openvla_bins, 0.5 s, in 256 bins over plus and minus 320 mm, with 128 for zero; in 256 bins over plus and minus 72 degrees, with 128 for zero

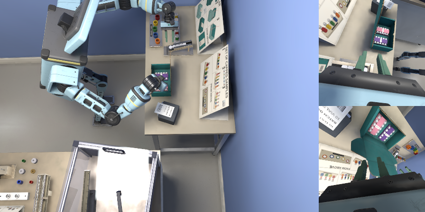R 26 -148 1822, 35 -11 93, -74 -63 21, 30. L 69 -437 1959, 4 87 49, -100 2 5, 30. Base. Camera 2686, -5 -36 -93

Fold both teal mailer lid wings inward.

140 153 123 134 117 76 70 128 128 128 128 128 128 70 128 128 128
